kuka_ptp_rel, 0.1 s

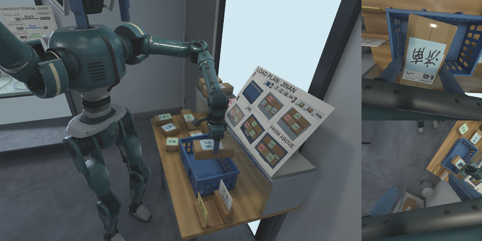R joints 151 33 -108 80 -42 115 -131, 371 -190 722, 0 0 -100, 0 100 0, 110. L joints 87 22 -111 74 93 -69 88, 534 129 214, 0 2 -100, -60 80 2, 76. Torso joints 500. Base. Camera 764 -528 775, -43 72 -54, 86 51 0

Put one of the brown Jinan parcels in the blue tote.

R: PTP_REL {A1 -0.01, A2 -0.04, A3 0.00, A4 -0.09, A5 0.00, A6 0.04, A7 -0.03}
L: PTP_REL {A1 -1.25, A2 -1.97, A3 0.20, A4 -3.38, A5 0.17, A6 0.26, A7 1.63}
L: GRIP(61.6)
